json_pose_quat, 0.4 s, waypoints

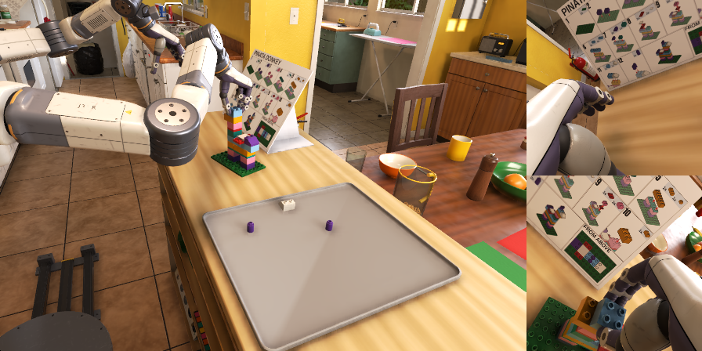R 663 -236 172, 0 2 -100, 99 -10 0, 25, tips 14 26 124, 22 66 125, 7 67 125, -10 43 56, -22 42 51. L 624 32 248, 0 0 -100, -100 0 0, 96, tips 15 12 123, 21 -106 124, 4 -106 125, -13 -107 122, -28 -104 102. Camera 29 -944 495, 64 59 -50, 69 -72 4
{"right": {"position": [0.663, -0.236, 0.172], "rotation": [0.008, -0.742, -0.671, -0.010], "gripper": 0.025, "thumb": [0.014, 0.026, 0.124], "index": [0.022, 0.066, 0.125], "middle": [0.007, 0.067, 0.125], "ring": [-0.010, 0.043, 0.056], "little": [-0.022, 0.042, 0.051]}, "left": {"position": [0.624, 0.032, 0.248], "rotation": [0.000, 0.708, -0.706, 0.000], "gripper": 0.096, "thumb": [0.015, 0.012, 0.123], "index": [0.021, -0.106, 0.124], "middle": [0.004, -0.106, 0.125], "ring": [-0.013, -0.107, 0.122], "little": [-0.028, -0.104, 0.102]}}

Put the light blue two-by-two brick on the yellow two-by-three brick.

{"right": {"position": [0.664, -0.236, 0.171], "gripper": 0.035, "thumb": [0.014, 0.020, 0.124], "index": [0.022, 0.072, 0.125], "middle": [0.007, 0.072, 0.125], "ring": [-0.010, 0.042, 0.056]}}
